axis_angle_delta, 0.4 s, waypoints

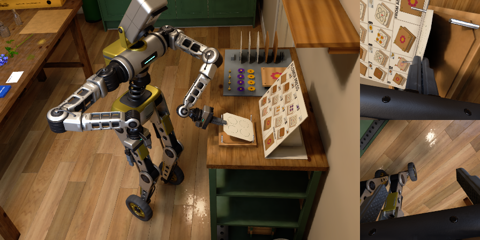R 300 -340 125, 0 0 -100, 0 -100 0, 110. L 485 60 86, 79 48 -38, -32 -20 -92, 0. Base. Camera 1127 -1038 1253, -48 57 -67, 81 58 -8

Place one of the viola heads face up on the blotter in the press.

left position: 0.0 0.0 0.0; rotation: 0.18 0.67 -0.72 0.7; gripper: 7.7
base: 0.0 0.0 0.0
